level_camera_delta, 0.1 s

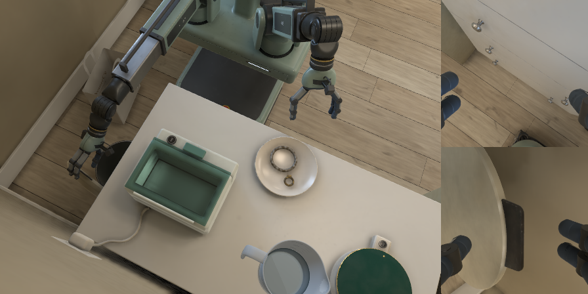R -427 1175 372, -39 70 -60, -38 -72 -59, 78, tips 0 -48 146, 12 47 146, -12 47 146. L 295 902 457, 6 87 -50, -99 0 -11, 99, tips 0 59 146, 12 -58 147, -12 -58 146. Camera 1797, 3 93 36, 100 -3 0

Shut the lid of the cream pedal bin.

R491521489500500500501t500500500i500500500m500500500 L500500500500500500501t500500500i500500500m500499500
